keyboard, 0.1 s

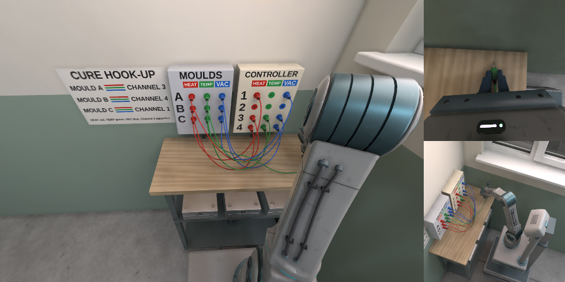R 446 522 431, 49 87 8, 18 -1 -98, 13. Base. Camera 538, 0 65 76, 100 0 0

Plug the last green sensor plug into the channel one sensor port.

> a1 r4 x13
